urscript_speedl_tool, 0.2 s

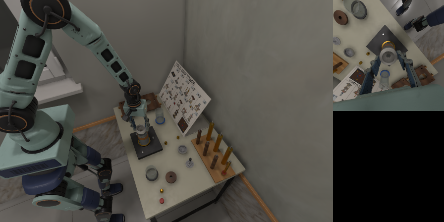R -167 708 525, 0 100 0, -99 0 11, 57. Base. Camera 874, -3 74 67, 100 4 0

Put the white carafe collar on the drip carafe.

speedl(in_tool([0.000, 0.002, 0.021, 0.00, 0.00, 0.00]), a=5)
rq_move(167)
set_base([0.000, 0.000, 0.00])
